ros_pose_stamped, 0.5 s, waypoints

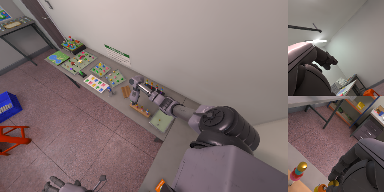R 472 -344 183, 0 0 -100, -17 99 0, 7, tips 15 35 124, 21 57 126, 5 58 125, -12 43 55, -28 40 51. L 443 257 384, 75 26 -61, -59 -17 -79, 96, tips 15 12 123, 26 -105 124, 5 -106 125, -16 -106 122, -40 -102 103. Base. Camera 197 -55 983, 28 -42 -87, -83 -55 0
right_pose: {position: {x: 0.4720, y: -0.3443, z: 0.1831}, orientation: {x: -0.084, y: 0.996, z: 0.001, w: 0.000}}
right_gripper: {position: 0.0073}
right_thumb: {thumb_x: 0.0151, thumb_y: 0.0347, thumb_z: 0.1241}
right_index: {index_x: 0.0213, index_y: 0.0566, index_z: 0.1259}
right_middle: {middle_x: 0.0050, middle_y: 0.0576, middle_z: 0.1254}
right_ring: {ring_x: -0.0118, ring_y: 0.0430, ring_z: 0.0553}
right_little: {little_x: -0.0277, little_y: 0.0401, little_z: 0.0509}
left_pose: {position: {x: 0.4429, y: 0.2574, z: 0.3835}, orientation: {x: -0.722, y: 0.533, z: -0.249, w: 0.365}}
left_gripper: {position: 0.0960}
left_thumb: {thumb_x: 0.0150, thumb_y: 0.0120, thumb_z: 0.1231}
left_index: {index_x: 0.0259, index_y: -0.1054, index_z: 0.1244}
left_middle: {middle_x: 0.0050, middle_y: -0.1062, middle_z: 0.1253}
left_ring: {ring_x: -0.0161, ring_y: -0.1063, ring_z: 0.1217}
left_little: {little_x: -0.0397, little_y: -0.1020, little_z: 0.1032}
base: {forward: 0.0000, left: 0.0000, turn_left: 0.000}

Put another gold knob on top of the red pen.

right_pose: {position: {x: 0.4692, y: -0.3436, z: 0.1652}, orientation: {x: -0.088, y: 0.996, z: 0.001, w: 0.000}}
right_gripper: {position: 0.0000}
right_thumb: {thumb_x: 0.0155, thumb_y: 0.0457, thumb_z: 0.1202}
right_index: {index_x: 0.0203, index_y: 0.0500, index_z: 0.1238}
right_middle: {middle_x: 0.0050, middle_y: 0.0531, middle_z: 0.1231}
right_ring: {ring_x: -0.0116, ring_y: 0.0422, ring_z: 0.0560}
right_little: {little_x: -0.0275, little_y: 0.0402, little_z: 0.0508}
left_pose: {position: {x: 0.4431, y: 0.2574, z: 0.3838}, orientation: {x: -0.722, y: 0.533, z: -0.249, w: 0.365}}
base: {forward: 0.0001, left: 0.0000, turn_left: 0.000}
